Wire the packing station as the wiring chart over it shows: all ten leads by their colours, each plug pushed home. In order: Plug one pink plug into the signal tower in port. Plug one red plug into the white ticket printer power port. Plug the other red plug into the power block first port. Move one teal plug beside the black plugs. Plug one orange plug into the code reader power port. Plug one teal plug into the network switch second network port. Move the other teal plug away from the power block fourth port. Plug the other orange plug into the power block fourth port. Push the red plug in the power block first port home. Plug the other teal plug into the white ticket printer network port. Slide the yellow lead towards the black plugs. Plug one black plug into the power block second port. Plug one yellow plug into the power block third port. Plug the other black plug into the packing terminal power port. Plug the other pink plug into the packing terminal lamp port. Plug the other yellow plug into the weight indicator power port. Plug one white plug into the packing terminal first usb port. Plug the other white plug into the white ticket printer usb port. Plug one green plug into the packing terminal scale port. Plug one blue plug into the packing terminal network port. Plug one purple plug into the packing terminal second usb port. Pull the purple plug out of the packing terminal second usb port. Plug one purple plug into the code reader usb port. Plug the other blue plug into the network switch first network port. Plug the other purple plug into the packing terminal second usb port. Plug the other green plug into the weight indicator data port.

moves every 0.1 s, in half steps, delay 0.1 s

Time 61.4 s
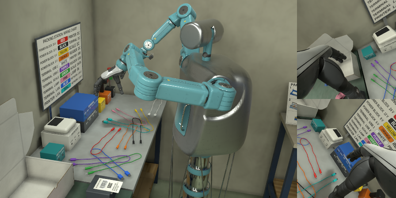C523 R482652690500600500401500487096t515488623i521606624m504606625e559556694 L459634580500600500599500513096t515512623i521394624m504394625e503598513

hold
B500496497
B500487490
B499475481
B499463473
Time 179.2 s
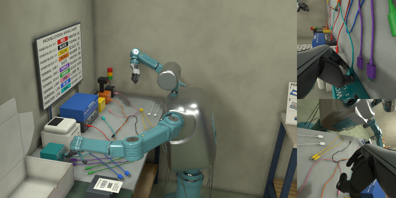C523 R483693774475597493530501405012t518528607i517566608m507544574e545677788 L403733596434572520471500404005t515468624i516441626m507455563e490685539

Lm499500501
hold
hold
hold
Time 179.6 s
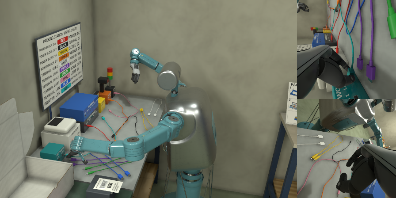C523 R483693774475597493530501405012t518528607i517566608m507544574e545677788 L403733596434572520471500404005t515468624i516441626m506455564e491685539

hold
hold
hold
hold
hold
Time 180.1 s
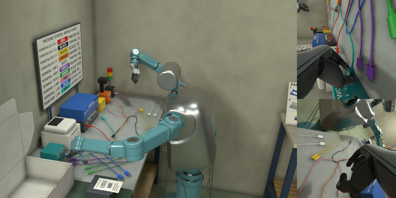C523 R483693774475597493530501405012t518528607i517566608m507544574e545677788 L403733596434572520471500404005t515468624i516441626m506455564e491685539

hold
hold
hold
hold
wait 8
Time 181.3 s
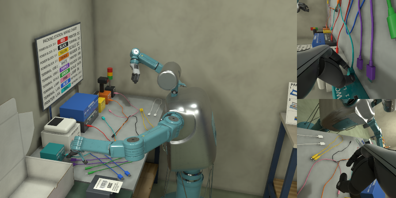C523 R483693774475597493530501405012t518528607i517566608m507544574e545677788 L403733596434572520471500404005t515468624i516441626m506455564e491685539

hold
hold
hold
hold
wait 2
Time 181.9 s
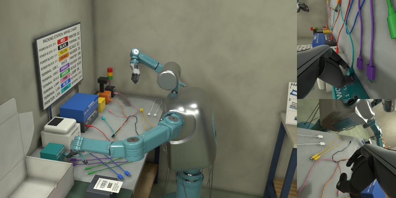C523 R483693774475597493530501405012t518528607i517566608m507544574e545677788 L403733596434572520471500404005t515468624i516441626m506455564e491685539

Lt501494499m500501501
hold
hold
hold
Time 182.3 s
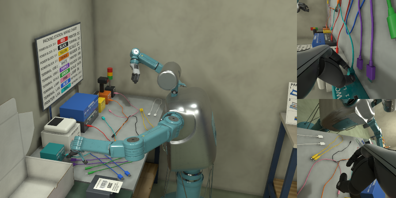C523 R483693774475597493530501405012t518528607i517566608m507544574e545677788 L403733596434572520471500404005t516469624i516441626m506456565e491685539

hold
hold
hold
hold
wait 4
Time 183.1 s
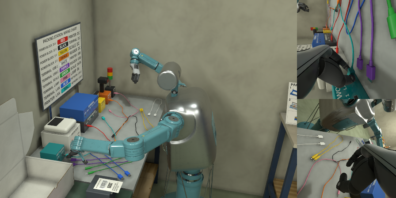C523 R483693774475597493530501405012t518528607i517566608m507544574e545677788 L403733596434572520471500404005t516469624i516441626m506456565e491685539

hold
hold
hold
hold
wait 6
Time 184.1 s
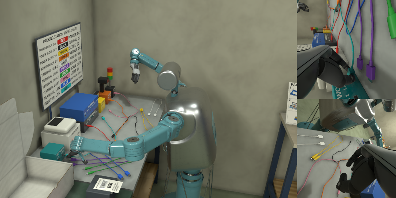C523 R483693774475597493530501405012t518528607i517566608m507544574e545677788 L403733596434572520471500404005t516469624i516441626m506456565e491685539

hold
hold
hold
hold
hold
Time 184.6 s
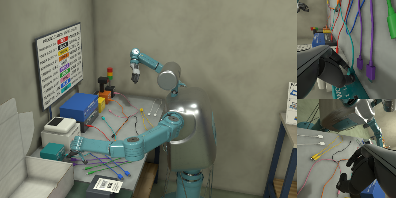C523 R483693774475597493530501405012t518528607i517566608m507544574e545677788 L403733596434572520471500404005t516469624i516441626m506456565e491685539

hold
hold
hold
hold
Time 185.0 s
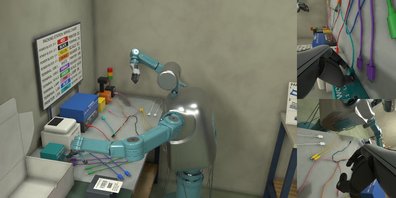C523 R483693774475597493530501405012t518528607i517566608m507544574e545677788 L403733596434572520471500404005t516469624i516441626m506456565e491685539

hold
hold
hold
hold
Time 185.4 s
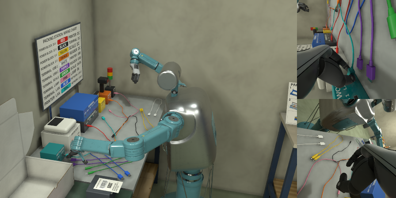C523 R483693774475597493530501405012t518528607i517566608m507544574e545677788 L403733596434572520471500404005t516469624i516441626m506456565e491685539

hold
hold
hold
hold
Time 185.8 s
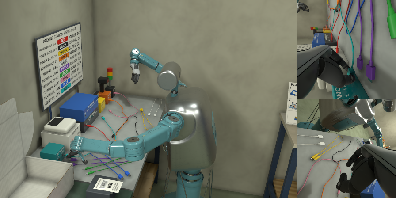C523 R483693774475597493530501405012t518528607i517566608m507544574e545677788 L403733596434572520471500404005t516469624i516441626m506456565e491685539

hold
hold
hold
hold
hold
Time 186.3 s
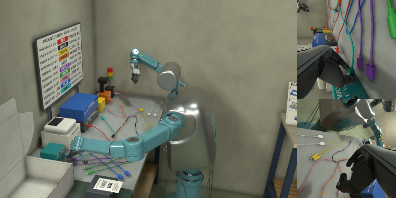C523 R483693774475597493530501405012t518528607i517566608m507544574e545677788 L403733596434572520471500404005t516469624i516441626m506456565e491685539

hold
hold
hold
hold
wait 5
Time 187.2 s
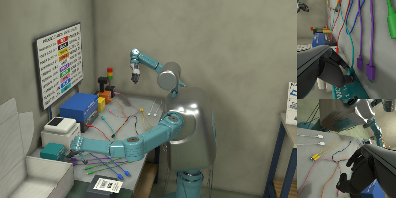C523 R483693774475597493530501405012t518528607i517566608m507544574e545677788 L403733596434572520471500404005t516469624i516441626m506456565e491685539

hold
hold
hold
hold
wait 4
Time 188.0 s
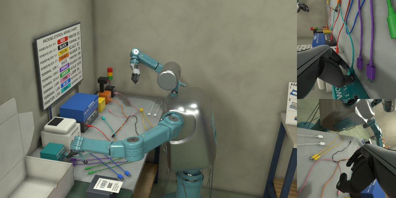C523 R483693774475597493530501405012t518528607i517566608m507544574e545677788 L403733596434572520471500404005t516469624i516441626m506456565e491685539

hold
hold
hold
hold
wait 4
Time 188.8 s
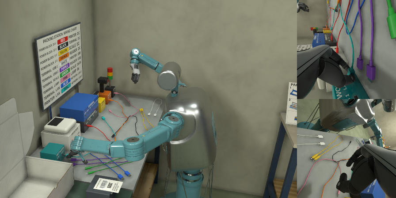C523 R483693774475597493530501405012t518528607i517566608m507544574e545677788 L403733596434572520471500404005t516469624i516441626m506456565e491685539

hold
hold
hold
hold
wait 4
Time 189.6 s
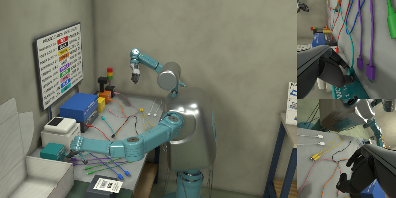C523 R483693774475597493530501405012t518528607i517566608m507544574e545677788 L403733596434572520471500404005t516469624i516441626m506456565e491685539

hold
hold
hold
hold
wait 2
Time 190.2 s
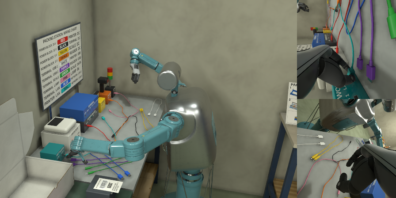C523 R483693774475597493530501405012t518528607i517566608m507544574e545677788 L403733596434572520471500404005t516469624i516441626m506456565e491685539

hold
hold
hold
hold
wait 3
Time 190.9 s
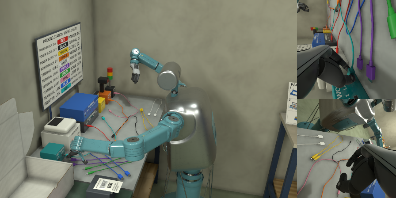C523 R483693774475597493530501405012t518528607i517566608m507544574e545677788 L403733596434572520471500404005t516469624i516441626m506456565e491685539

hold
hold
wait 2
Lt499493498
hold
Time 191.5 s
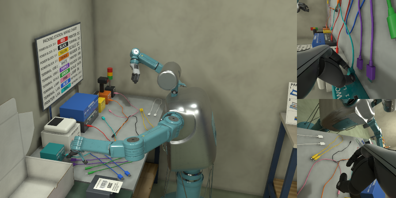C523 R483693774475597493530501405012t518528607i517566608m507544574e545677788 L403733596434572520471500404005t516469624i516441626m506456565e491685539

hold
hold
hold
hold
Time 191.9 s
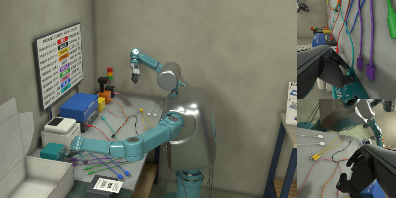C523 R483693774475597493530501405012t518528607i517566608m507544574e545677788 L403733596434572520471500404005t515468624i516441626m506456565e491685539

hold
hold
hold
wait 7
Lt501494498
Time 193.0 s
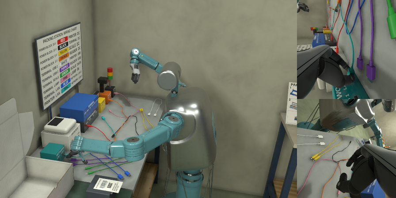C523 R483693774475597493530501405012t518528607i517566608m507544574e545677788 L403733596434572520471500404005t515468624i516441626m506456565e491685539

hold
hold
hold
hold
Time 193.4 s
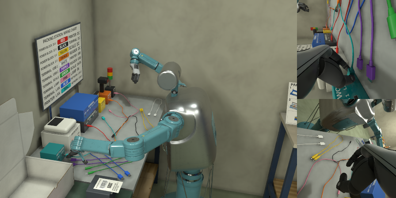C523 R483693774475597493530501405012t518528607i517566608m507544574e545677788 L403733596434572520471500404005t515468624i516441626m506456565e491685539

hold
hold
hold
hold
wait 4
